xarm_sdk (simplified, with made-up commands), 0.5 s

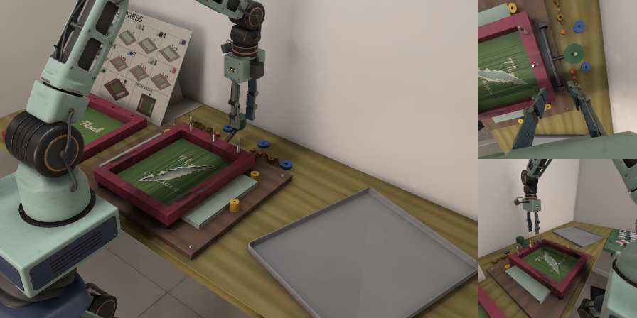R 565 -62 953, 1 0 -100, 100 -2 1, 50. Base. Camera -386 -770 1621, 66 50 -56, 62 -79 3
arm.set_servo_cartesian([564.9, -62.1, 952.6, 179.5, 0.2, 88.7])
arm.set_gripper_position(310)
base.move(0.0, 0.0, 0.0)

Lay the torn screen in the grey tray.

arm.set_servo_cartesian([524.0, 3.6, 912.2, 179.9, 0.0, 88.7])
base.move(-0.2, 0.2, 0.0)
